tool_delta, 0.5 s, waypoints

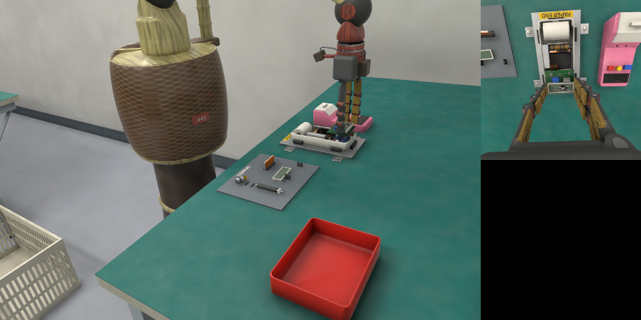R 244 402 904, -1 100 0, 56 0 83, 58. Base. Camera 482, -4 48 88, 100 9 0

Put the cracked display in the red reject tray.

R410518481500500558490 B500500500
